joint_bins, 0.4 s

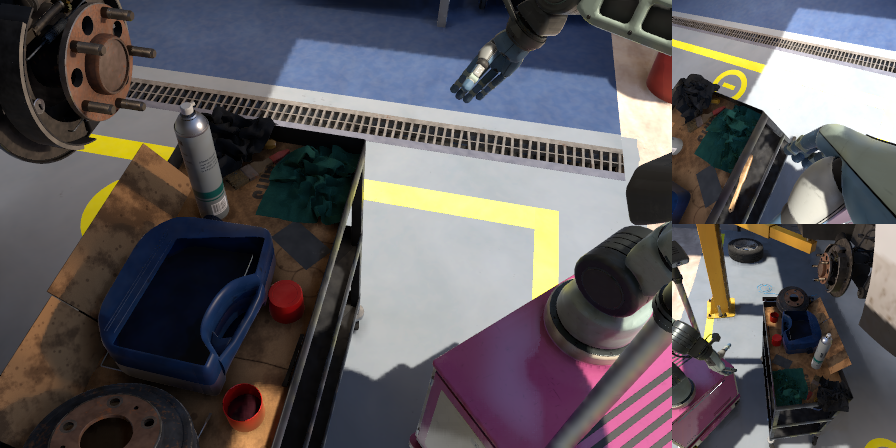R joints -4 -24 7 119 24 64 63, 578 106 1097, -7 81 -59, 62 -43 -66, 81, tips 13 -10 103, 18 89 104, 3 90 105, -11 90 102, -24 88 86. Camera 20 681 1705, 54 -32 -78, -52 -85 -1

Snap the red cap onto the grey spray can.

119 167 193 124 36 126 209 255 128 128 128 128 128 128 128 128 128 128 128 128 128 128 128
